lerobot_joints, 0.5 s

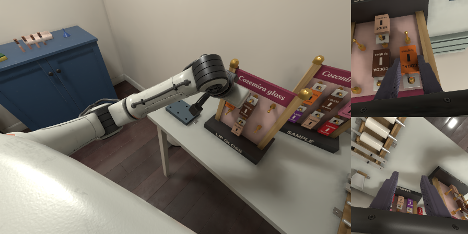R joints 94 68 -64 122 97 -104 47, 406 -290 314, 25 4 -97, -14 99 0, 46. L joints 49 20 -48 108 26 -87 38, 585 48 193, 67 -22 -71, 31 95 0, 33. Torso joints 391. Base. Head 28 49. Camera 139 37 557, 58 31 -75, 47 -88 0
{"right_j1.pos": 94.3, "right_j2.pos": 67.6, "right_j3.pos": -63.7, "right_j4.pos": 122.0, "right_j5.pos": 96.8, "right_j6.pos": -104.4, "right_j7.pos": 46.8, "right_grip.pos": 36, "left_j1.pos": 49.4, "left_j2.pos": 20.1, "left_j3.pos": -48.4, "left_j4.pos": 108.3, "left_j5.pos": 25.8, "left_j6.pos": -87.0, "left_j7.pos": 38.3, "left_grip.pos": 26, "t1.pos": 391.3, "forward.pos": 0.0, "left.pos": 0.0, "turn_left.pos": 0.0, "pan.pos": 28.0, "tilt.pos": 48.9}

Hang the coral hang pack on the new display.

{"right_j1.pos": 84.4, "right_j2.pos": 89.6, "right_j3.pos": -65.9, "right_j4.pos": 133.7, "right_j5.pos": 84.6, "right_j6.pos": -88.6, "right_j7.pos": 45.8, "right_grip.pos": 36, "left_j1.pos": 49.4, "left_j2.pos": 20.1, "left_j3.pos": -48.4, "left_j4.pos": 108.3, "left_j5.pos": 25.8, "left_j6.pos": -87.0, "left_j7.pos": 38.3, "left_grip.pos": 36, "t1.pos": 391.3, "forward.pos": 0.0, "left.pos": 0.0, "turn_left.pos": 0.0, "pan.pos": 27.9, "tilt.pos": 48.9}
